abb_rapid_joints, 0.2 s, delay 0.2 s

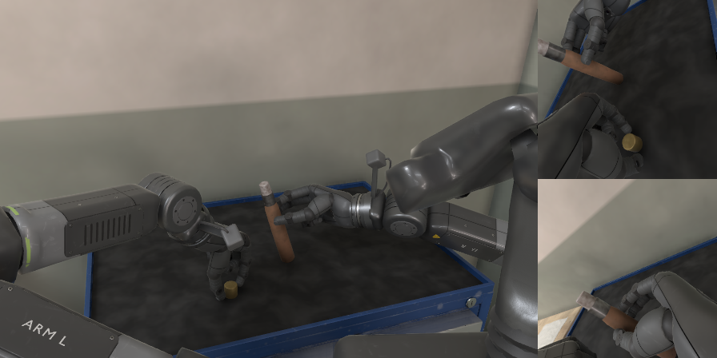R joints 86 21 -71 102 -128 34 -70, 503 169 102, -17 94 -29, 99 17 -1, 19, tips 15 29 124, 24 63 125, 6 64 125, -10 42 56, -22 42 51. L joints -6 115 21 126 112 -43 2, 408 254 19, 0 0 -100, -77 64 0, 18, tips 15 -23 124, 15 -69 126, 6 -43 74, -10 -40 66, -22 -39 60. Torso joints 206. Camera -214 222 494, 91 -5 -41, -4 -100 1
T_ROB_R: MoveAbsJ [86.1,20.6,-71.5,102.2,-128.1,34.2,-70.2], vmax, fine, tool0;
T_ROB_R: g_MoveTo 19.2;
T_ROB_R: Set_thumb [15.1,29.4,124.0];
T_ROB_R: Set_index [23.7,63.3,125.0];
T_ROB_R: Set_middle [5.9,63.8,124.9];
T_ROB_R: Set_ring [-10.0,42.1,56.2];
T_ROB_R: Set_little [-21.7,41.5,51.2];
T_ROB_L: MoveAbsJ [-6.0,115.5,20.9,126.0,111.8,-43.4,2.4], vmax, fine, tool0;
T_ROB_L: g_MoveTo 17.9;
T_ROB_L: Set_thumb [15.0,-23.5,124.3];
T_ROB_L: Set_index [15.3,-69.4,125.6];
T_ROB_L: Set_middle [6.3,-43.4,74.3];
T_ROB_L: Set_ring [-10.3,-40.1,66.3];
T_ROB_L: Set_little [-21.6,-39.1,59.9];
Set_torso [206.0];

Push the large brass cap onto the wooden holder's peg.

T_ROB_R: g_MoveTo 4.5;
T_ROB_R: Set_thumb [18.2,55.8,114.1];
T_ROB_R: Set_index [21.7,49.9,120.3];
T_ROB_R: Set_middle [5.1,51.6,120.0];
T_ROB_R: Set_ring [-10.4,41.6,56.7];
T_ROB_R: Set_little [-21.1,40.7,51.9];
T_ROB_L: g_MoveTo 7.4;
T_ROB_L: Set_thumb [15.1,-30.8,124.3];
T_ROB_L: Set_index [15.4,-60.5,125.8];
T_ROB_L: Set_middle [6.2,-43.5,74.9];
T_ROB_L: Set_ring [-9.5,-40.1,66.2];
T_ROB_L: Set_little [-21.2,-39.1,60.1];
